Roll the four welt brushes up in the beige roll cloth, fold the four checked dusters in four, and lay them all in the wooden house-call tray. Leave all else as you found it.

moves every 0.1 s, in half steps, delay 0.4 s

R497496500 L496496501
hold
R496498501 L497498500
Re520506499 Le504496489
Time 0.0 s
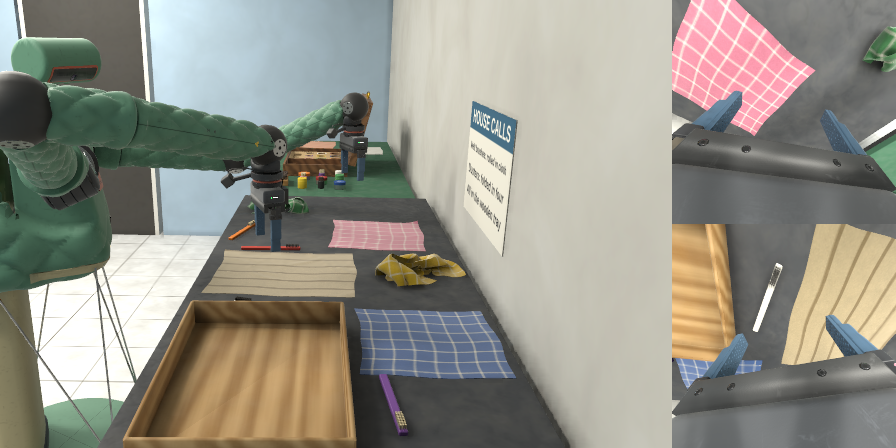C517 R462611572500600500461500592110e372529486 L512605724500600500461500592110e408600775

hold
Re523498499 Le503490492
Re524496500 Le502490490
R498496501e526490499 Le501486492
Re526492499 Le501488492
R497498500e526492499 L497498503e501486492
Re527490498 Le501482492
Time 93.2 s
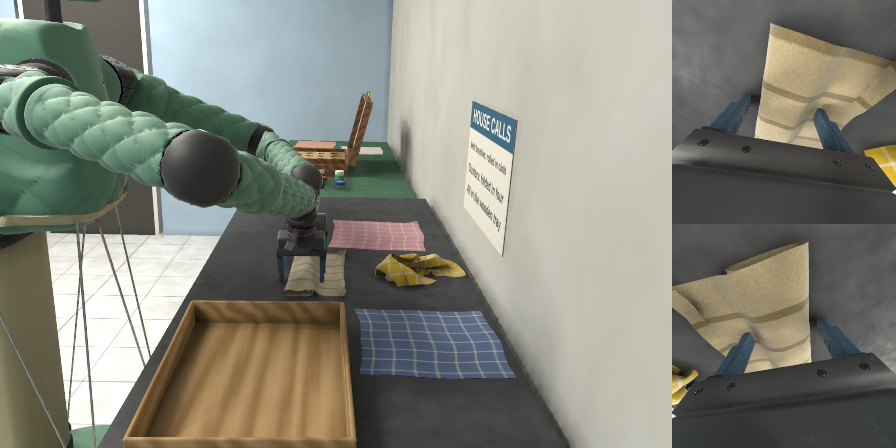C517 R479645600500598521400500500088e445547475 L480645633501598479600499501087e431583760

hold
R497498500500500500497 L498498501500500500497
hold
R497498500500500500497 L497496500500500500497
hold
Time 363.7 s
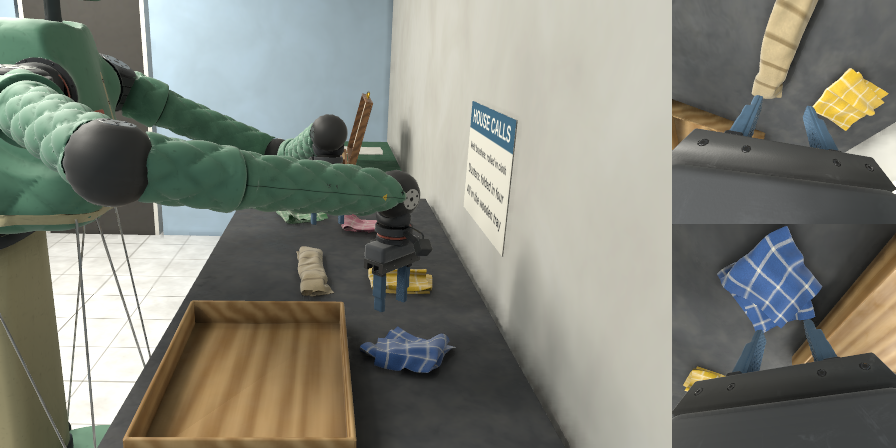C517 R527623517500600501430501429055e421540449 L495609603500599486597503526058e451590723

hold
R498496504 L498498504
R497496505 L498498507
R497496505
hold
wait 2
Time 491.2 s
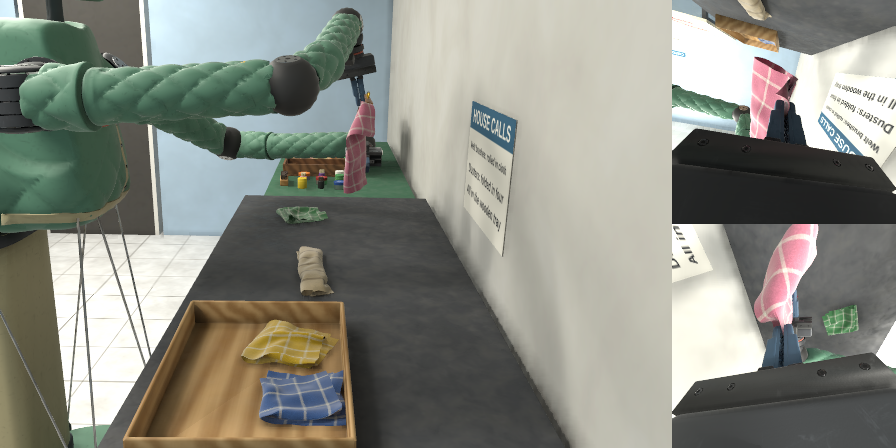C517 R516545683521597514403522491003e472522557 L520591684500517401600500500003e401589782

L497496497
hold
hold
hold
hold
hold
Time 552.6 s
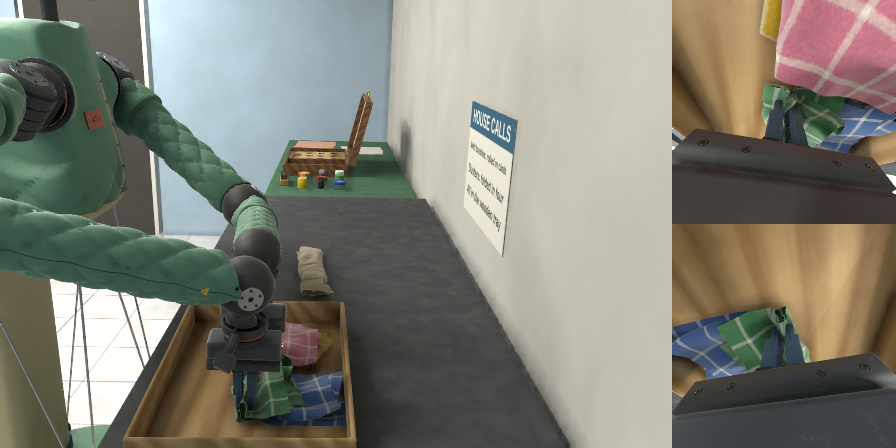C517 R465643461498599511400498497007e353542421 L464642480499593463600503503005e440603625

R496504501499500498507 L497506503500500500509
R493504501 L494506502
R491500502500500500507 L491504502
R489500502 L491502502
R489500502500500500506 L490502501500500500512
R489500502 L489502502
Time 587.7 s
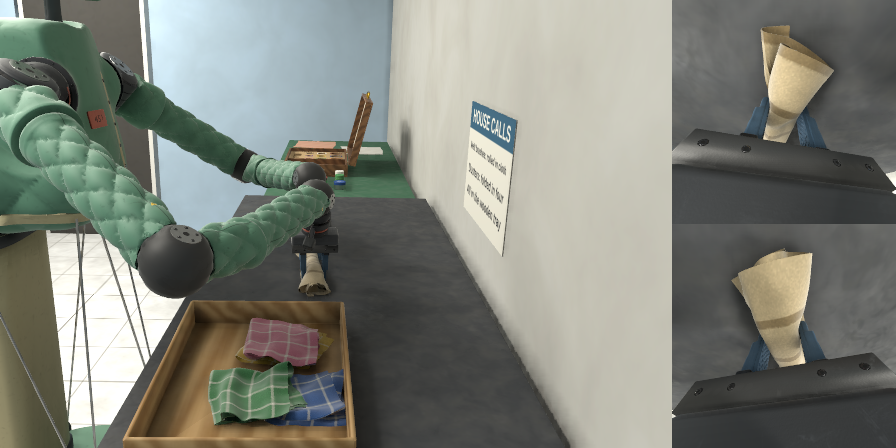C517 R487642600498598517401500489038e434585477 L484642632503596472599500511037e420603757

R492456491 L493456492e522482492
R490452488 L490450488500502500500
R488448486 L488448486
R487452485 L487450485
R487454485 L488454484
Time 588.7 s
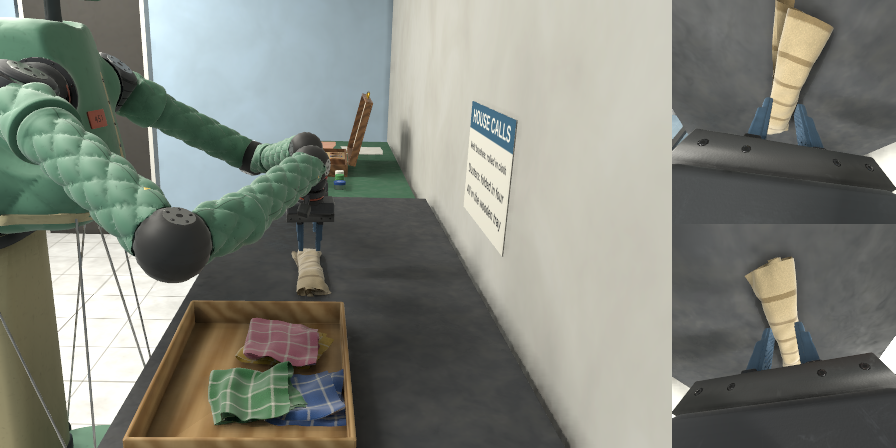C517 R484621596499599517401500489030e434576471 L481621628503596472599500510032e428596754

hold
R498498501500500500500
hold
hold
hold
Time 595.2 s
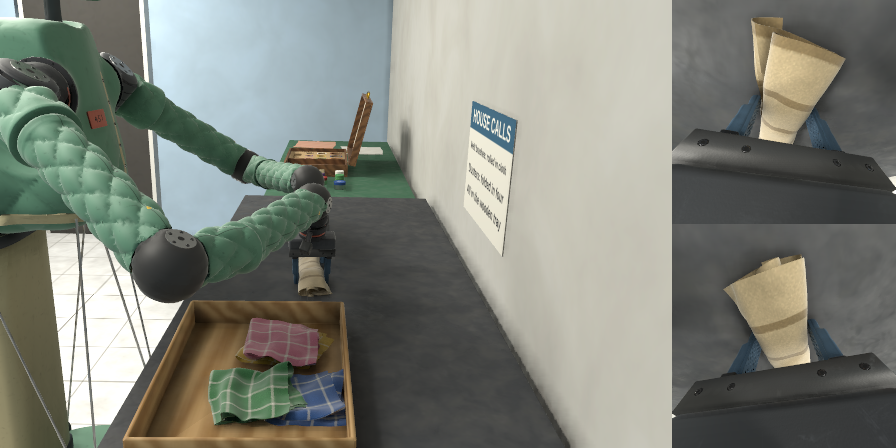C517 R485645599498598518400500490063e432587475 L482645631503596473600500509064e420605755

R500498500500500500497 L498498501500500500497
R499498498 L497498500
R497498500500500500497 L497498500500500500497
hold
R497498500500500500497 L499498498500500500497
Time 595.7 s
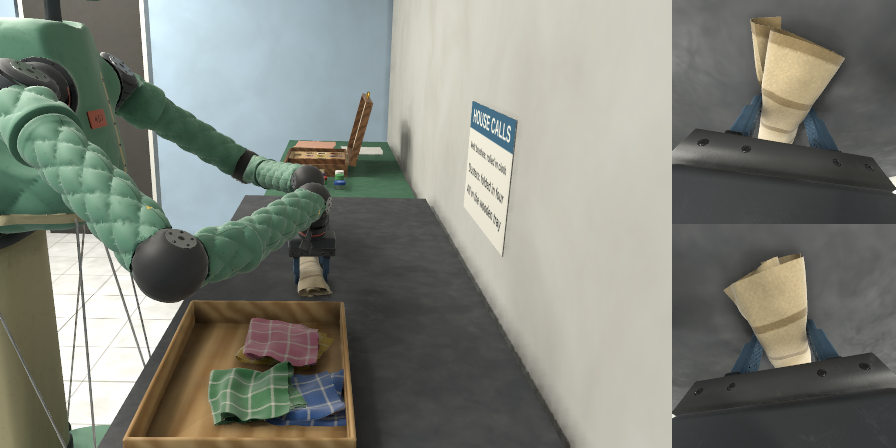C517 R485645599498598517400500490054e432587476 L482645631502596473600500509055e420605756

hold
R497496500500500500497 L497496500500500500497
R498496501 L498496501
R498496501500500500497 L498498501500500500497
hold
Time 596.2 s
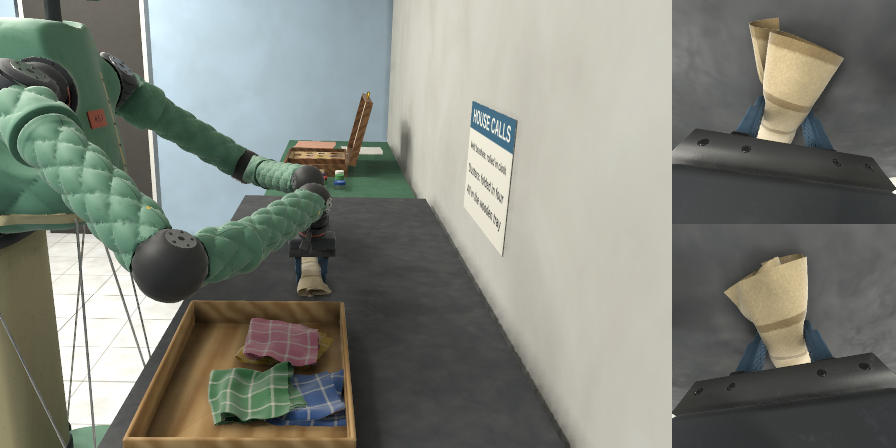C517 R485645599498598517400500490049e432587476 L482645631502596473600500509049e420605755

R497498500500500500497 L497498500500500500497
hold
R499498498500500500497 L499496498500500497497
hold
L498498501500500500500
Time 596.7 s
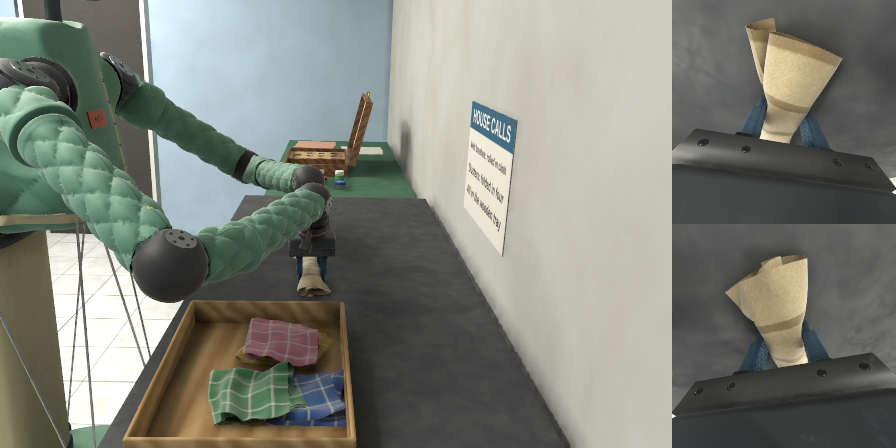C517 R485645599498598517400500490041e432587476 L482645631502596473600500509041e420605756

L498498501
hold
hold
L497496500500500500497
R497496500
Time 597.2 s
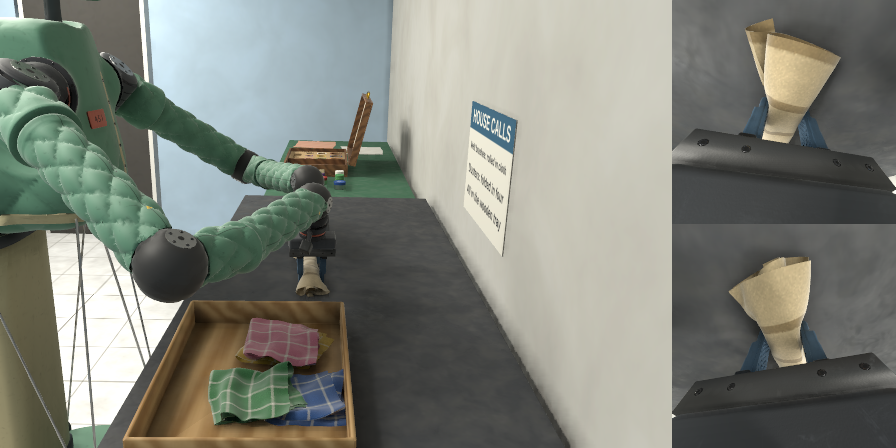C517 R485645599498598517400499491040e432587476 L482645631502596473600500509039e420605756

R497494500 L498494501
R498494501 L500492500
R498492501e508496506 L500490500
R497490500e508492503 L497490500
R497490500 L497490500
R497490500502500499497 L497492500
R497488500 L499490498
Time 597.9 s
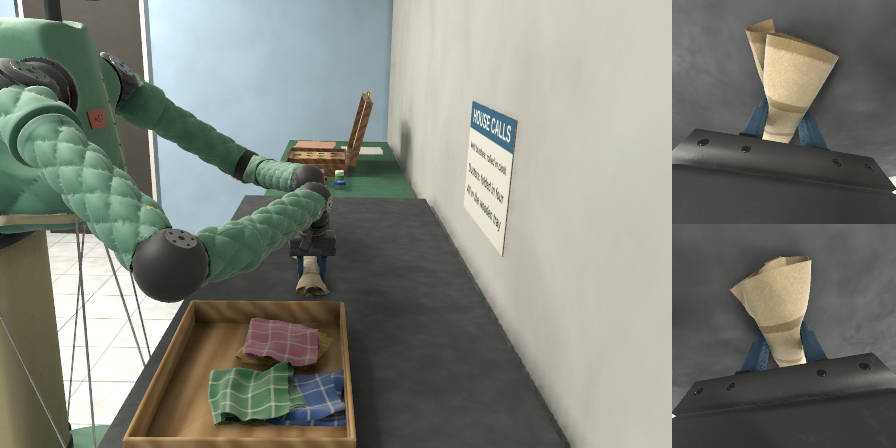C517 R485645599498598517400499491040e432587476 L482644631502596473600500509038e420604756

R497486500 L499488498
R498486501 L500484500
R498484501 L498482501
R498482501 L497482500
R497482500 L499482498
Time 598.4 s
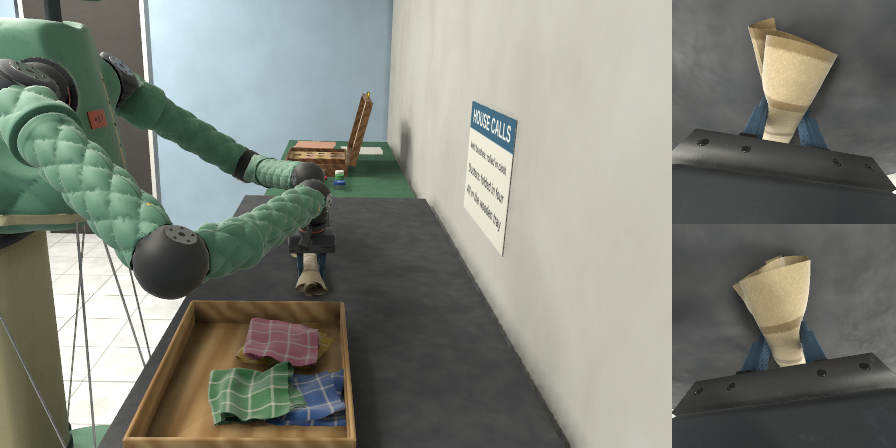C517 R485642599498598518400500491039e432585475 L482642631502596473600500509038e421604756

R497482500 L499482498
R497484500 L499484498
R497486500 L497486500
R497490500 L498490501
R498492501
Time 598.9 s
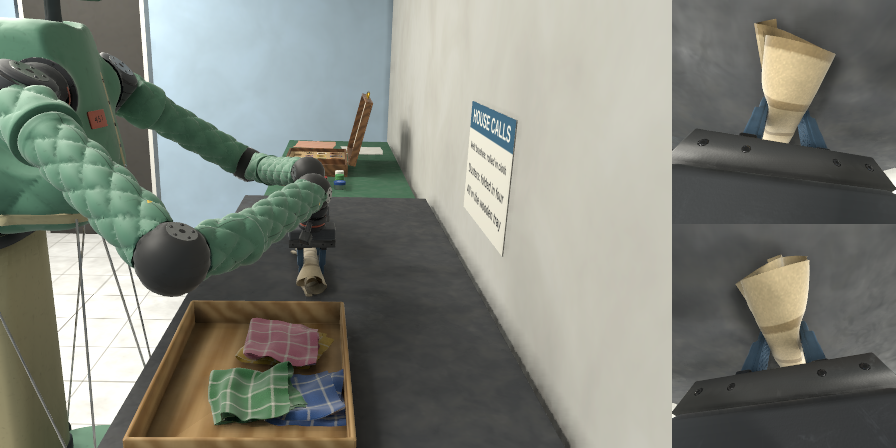C517 R485639599498598518400500491039e433584475 L482638631502596473600500509038e422603756

hold
hold
L499496498
hold
hold
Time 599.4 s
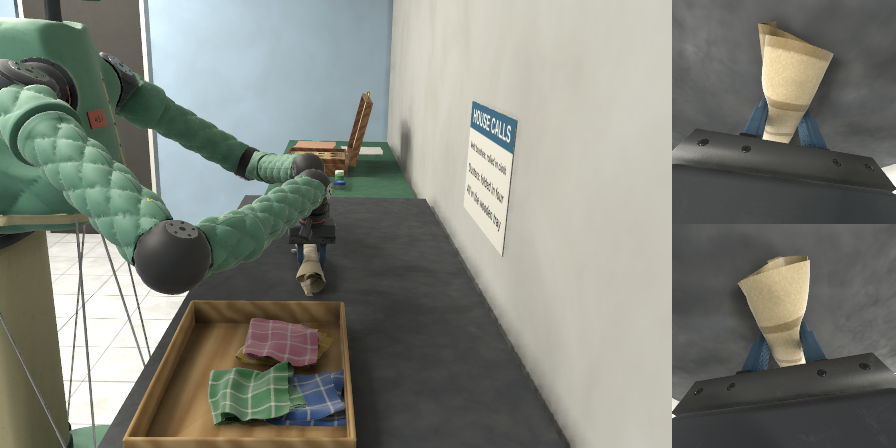C517 R485637599498598518400500491039e433583475 L482637631502596473600500509038e422602756

L497498500
R497496500 L497496500
R495484497 L495486497
R491470492 L492472494
R484458488 L487458488
R480450483500502500500 L483450483
R479448479 L480448480500502500500
R477448477 L479448476
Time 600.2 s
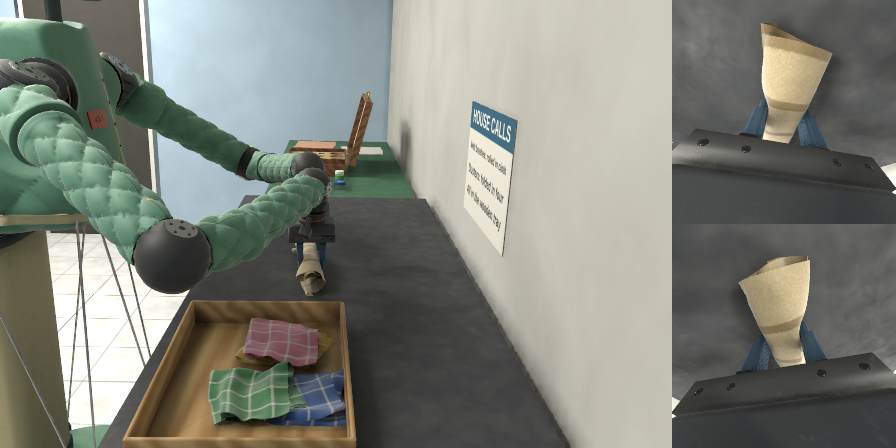C517 R485634598498598518400500491038e433582473 L481634630502596473600500509038e423601756

R471454470 L472454468
R464458462 L466458461
R457460453500502500500 L458460452502502499500
R451460444 L453458443
R449462441 L450462440500502500500
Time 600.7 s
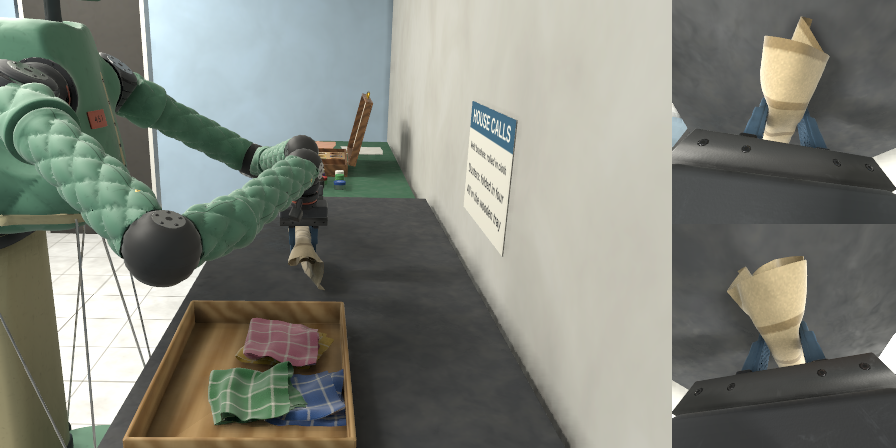C517 R479622592499598518400500492038e430576467 L476622624502596473600500508038e428599752

R450466443 L452468441
R459474453498500501500 L461476455
R471480467e474480473 L471480467
R483488483 L484488482
L493494495
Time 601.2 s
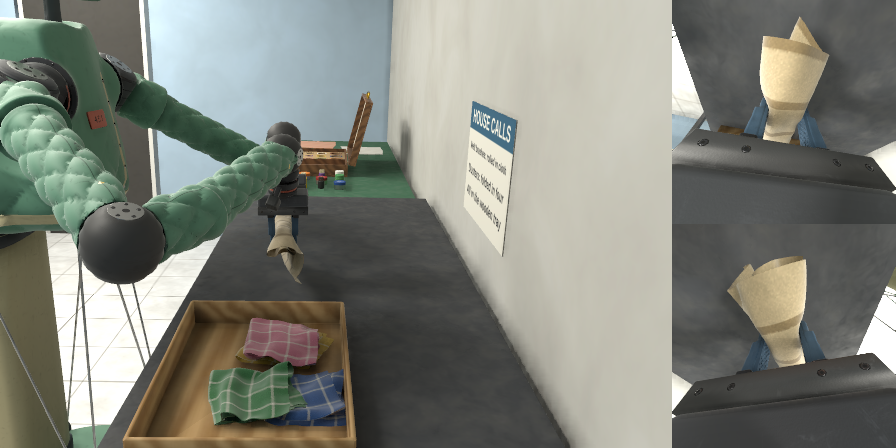C517 R467613578499598518400501493038e418570453 L465613610502596473600500506037e436600741

hold
R498496504500500500497
hold
hold
R497496503
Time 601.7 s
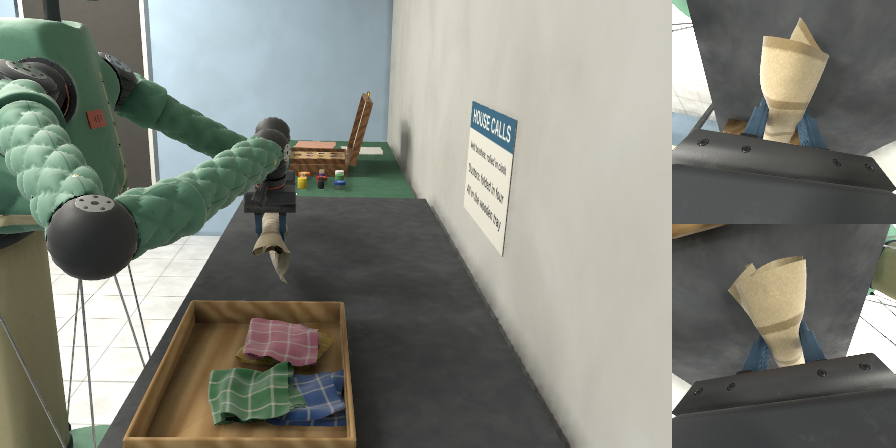C517 R464611573499598517400500493038e413567449 L461611605501596473600500506037e438600736

R495496504 L497498503
hold
hold
hold
hold
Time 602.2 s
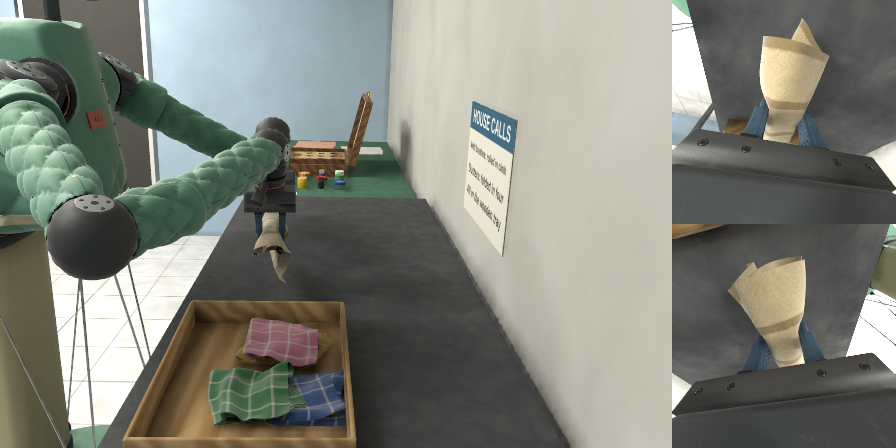C517 R463611573499598517400500493037e413567449 L461611605501596473600500506037e438600736

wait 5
R488492486 L490492488
R477486470500502500500 L478486472499502498500
R466482455 L468482454
R461480443500502500500 L461480443500502500500
R456478435500502500500 L458478433500502500500
R453478427500502500500 L455478427500502500500
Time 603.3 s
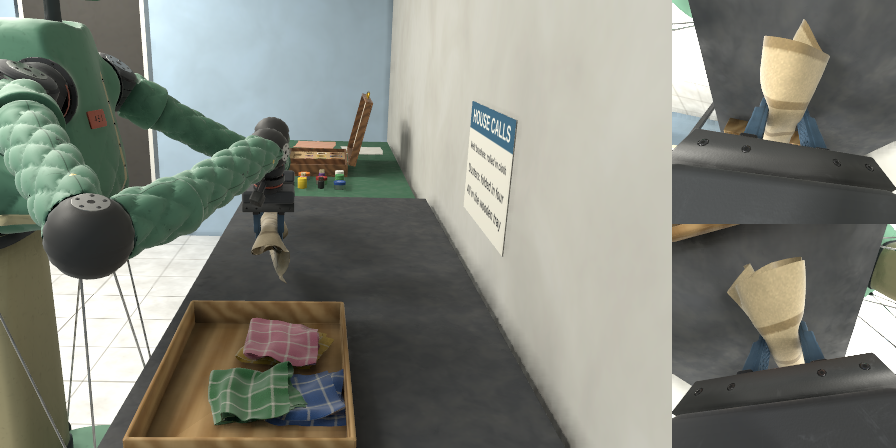C517 R461610570499598517400500494037e410565446 L459610602501596473600500506037e440600733

R453480424500502500500 L454480426500502500497
R453480424500502500500 L456482425500504500500e531496417
R456484425500504500500 L458486425e540468428
R458490425 L461488425499502498500e540460431
R463494427500502500500 L465492427499502498500e528478425
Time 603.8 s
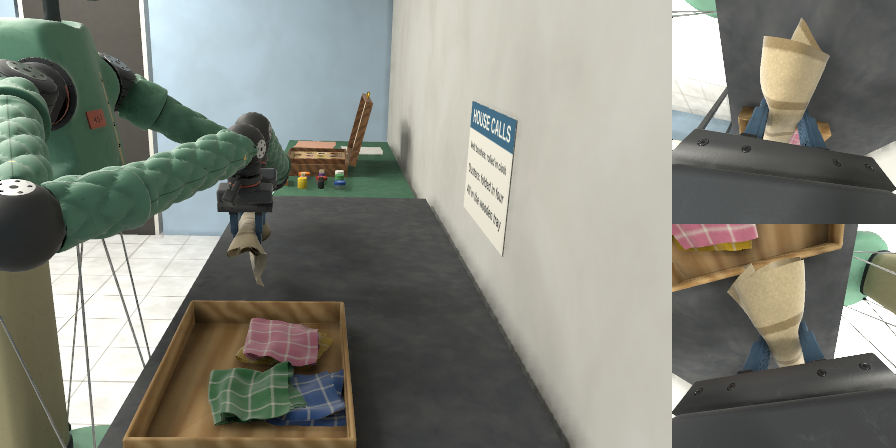C517 R450605552499598518400500496037e390556433 L449605584501596473600500504037e447602714

R464496425 L467496425
R466496424500502500500 L468498424500502500500
R467496423498504501500 L470498423498504501500
R467498420 L469498421
R467498420500502500500 L470500420500502500500
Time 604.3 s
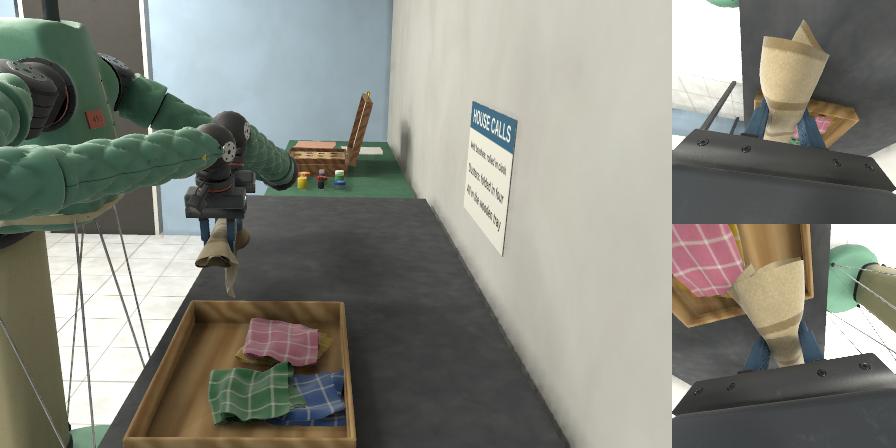C517 R440604532500598518400500498037e363543423 L439603564501596473600500501036e455596695

R469498418500502500500 L470498417499502498500
R469498418499504498500 L472498419499502498500
R470500420e422458504 L471500421499502498500
R471500424500502500500e429466506 L474500424500502500500
R474500424500502500500 L474500424500502500500
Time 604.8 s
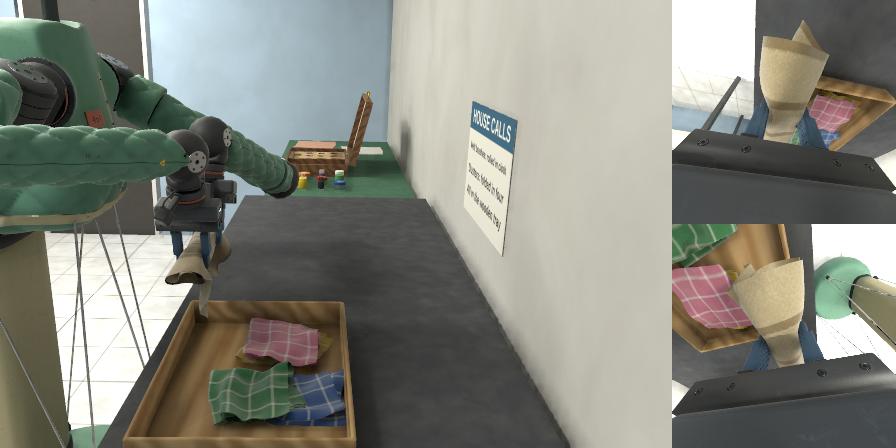C517 R432604510500598518400500501036e338529420 L432604543500596473600500499036e457596672

R473500426 L475502426499504498500
R472504429500504500500 L475504429
R472508429 L474508430
R472514431499504498500 L475516432498502501500
R475520434 L478522435498504501500
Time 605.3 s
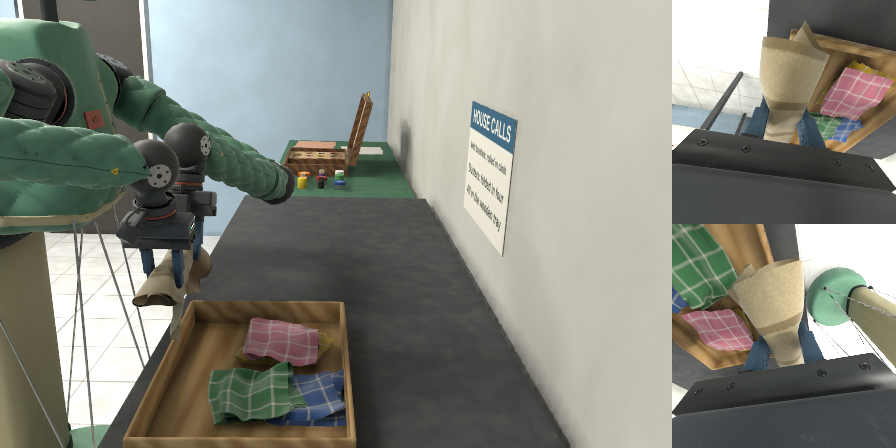C517 R425605490501598518400500502036e318517422 L425605522499596473600500497036e455595651

R479526442e478492506 L480526440
R485526452498502501500 L486526454499502498500
R493528464 L493530464
R499532472 L496532471
R501532480 L500532482500498500500
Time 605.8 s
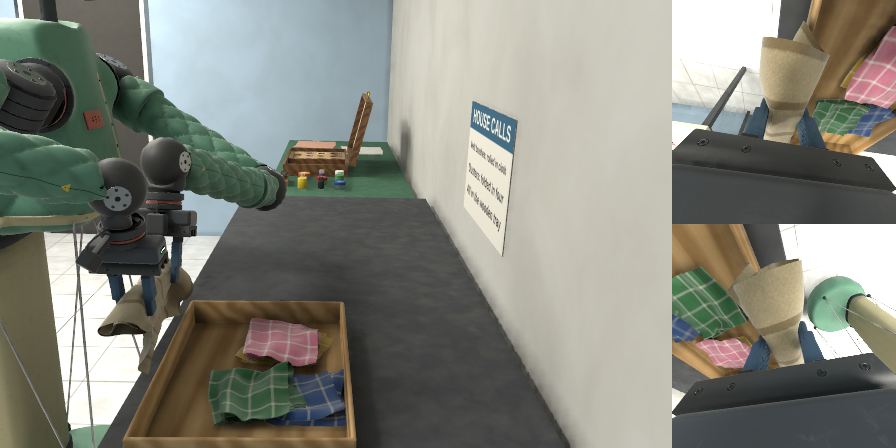C517 R419610472501598518400500505036e306510425 L420610504498596473600500494036e450595635

R502530487499498498500 L501530489
R506526495 L506524495
R514518501500498500500 L510518499498498501500
R523514502500498503500 L518514503500496503500
R528512502500496503500 L524512503500496503500
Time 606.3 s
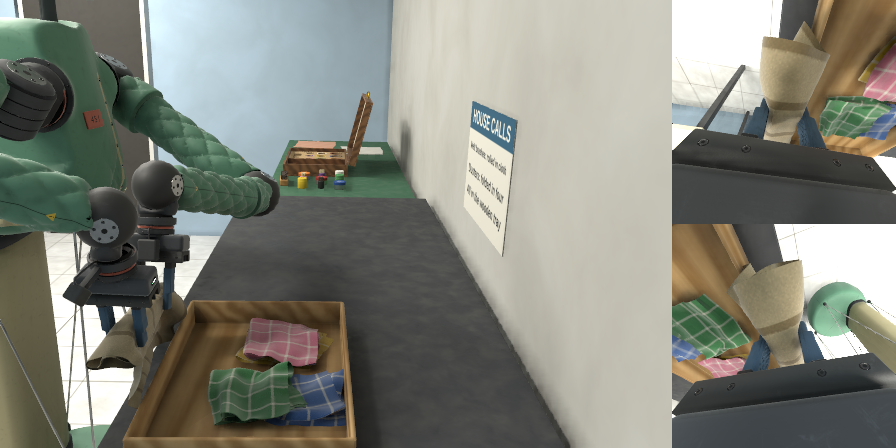C517 R419619464501598517400500505036e308510425 L419619496498596473600500495036e447597631

R532510504500496503497 L528512502500498503500
R532508504500496503500 L528510502498498504500
R534508502500496503500 L530508503498496504500
R537508503500496503500 L531506502500496503500
R538506501498496504497 L534506502500496503500
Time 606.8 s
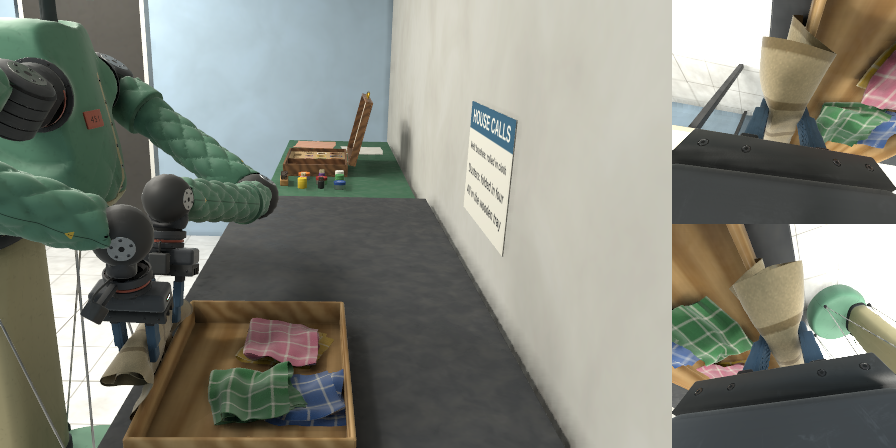C517 R425624464498598517400498502036e316515423 L425624496497596473600502497036e447599633

R540504503500496503500 L534506502500496503500
R534504502500496503497 L528504502500496503500
R525500502 L520500501500496503500
R513498502 L510498502
R501496502500500500500
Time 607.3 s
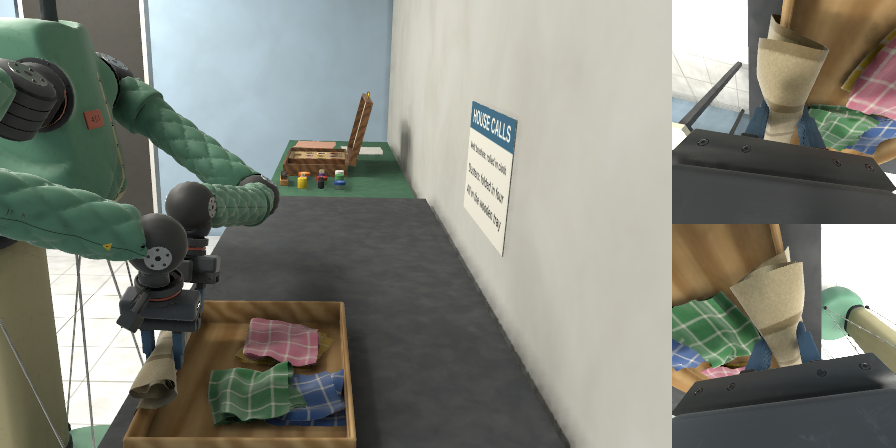C517 R435627464494598517400494498032e327522421 L434627496495596473600506501036e447600635

R497496503500500500497
hold
hold
L498496501
hold
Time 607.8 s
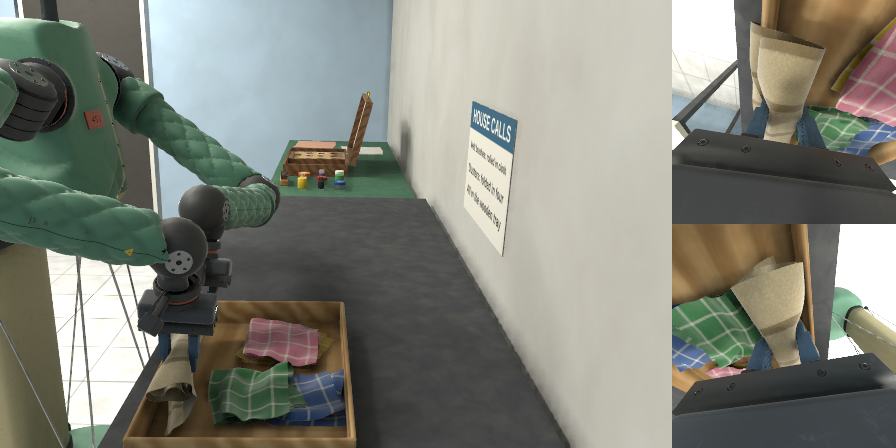C517 R439627464493598517400493497029e330525420 L437627496494596473600507503036e447600635

hold
R498496501
hold
hold
R500496503500500500497
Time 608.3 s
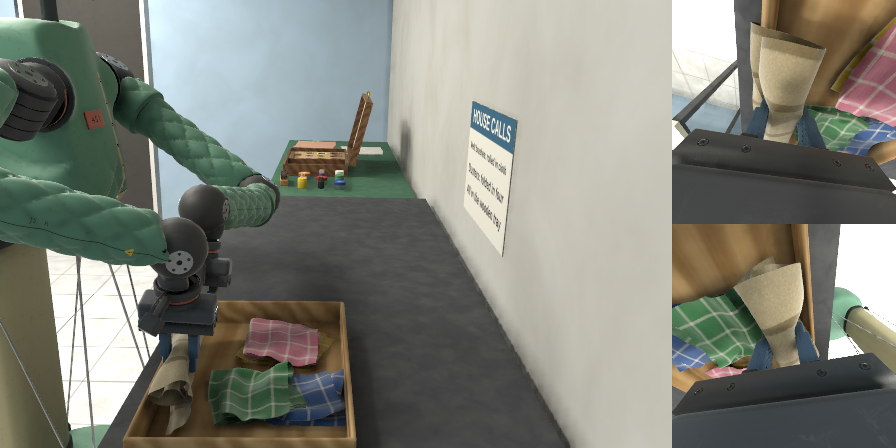C517 R439627464493598517400493497029e330525420 L437627496494596473600507503036e447600635

hold
hold
hold
R497496503500500500497
hold
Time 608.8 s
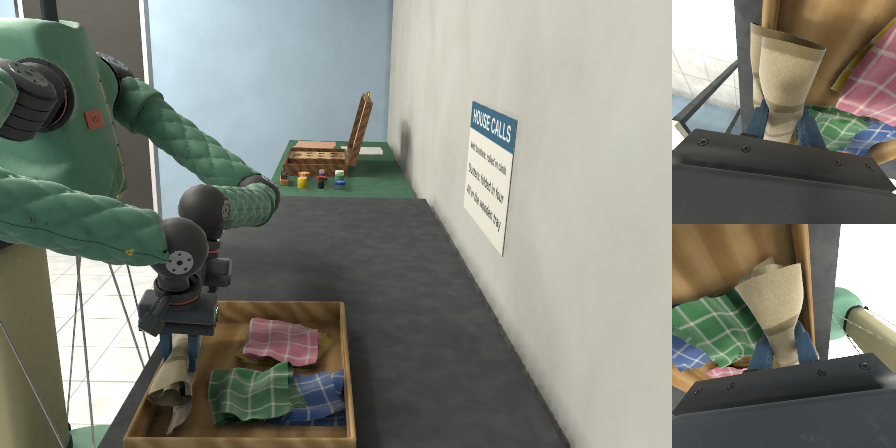C517 R439627464493598518400493497027e331525420 L437627496494596473600507503037e447600635

hold
hold
R501498502500502500500 L504498502500502500500
R507500502 L510500502500504500500
R510502502498504501500 L515502502500504500500
R513502502498506501500 L518502503500504503500
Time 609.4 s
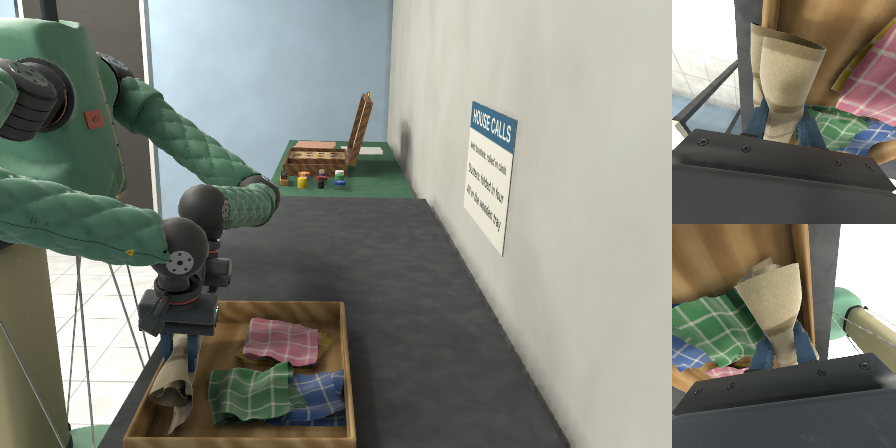C517 R439627464493598518400493497026e331525420 L437627496494596473600507503037e447600635

R510504502500506500500 L515504502500506503500
R508504503501504502500 L513506502
R507508502500504503500 L510508502500504500500
R507510502498504501500 L510510502500504500500
R504514502498504501500 L510514502500504503500
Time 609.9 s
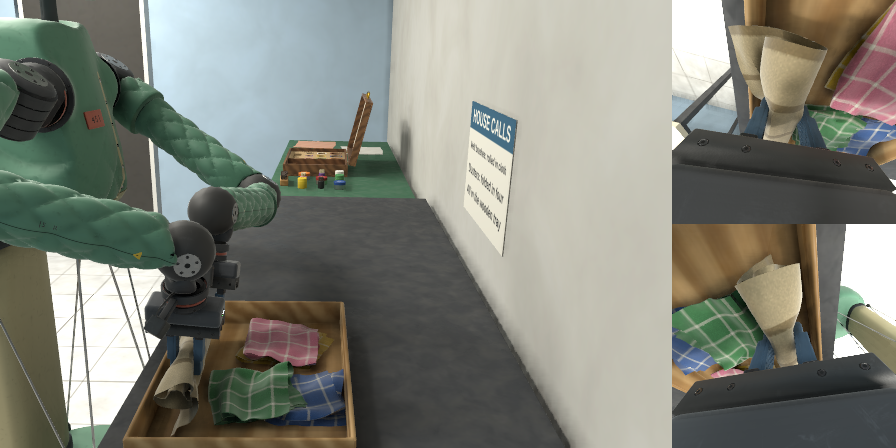C517 R442629464492598518400492501025e333527420 L441629496491596473600509499037e447600636

R503514503 L507514502
R503512503500502500500 L504514502498502501500
R501508502500502500500 L501508502500502500500
L500504503
hold
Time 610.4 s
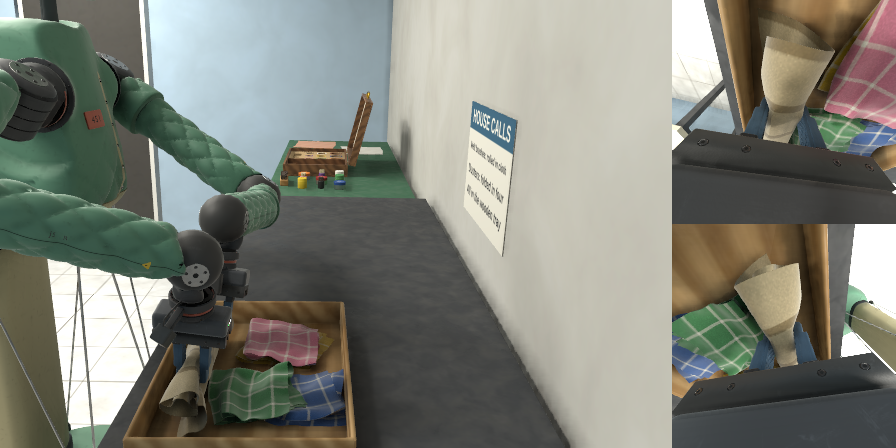C517 R444633464491598518401490504025e337530420 L444633496489596473599510496037e447600636

hold
R500496503500500500500
hold
hold
R497496503
hold
